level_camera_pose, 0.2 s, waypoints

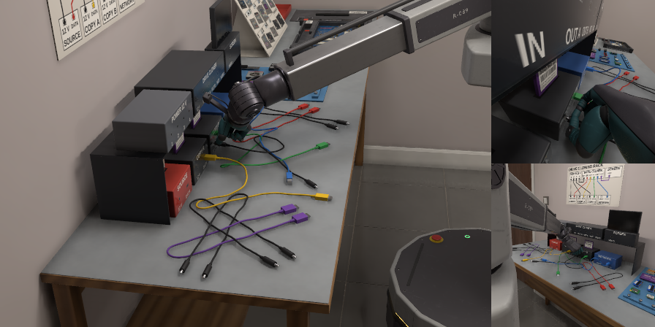R -106 748 1574, -48 88 7, 23 4 97, 0, tips 18 44 101, 20 53 102, 7 32 70, -8 29 64, -17 31 56. Base. Camera 777, -2 46 89, 100 4 0
R473687643452588507523504597000t500500500i500500500m500500500r500500500l500500500 B500500500

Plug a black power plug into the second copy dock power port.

R475688643t502514490i503486488r500500498l501500500
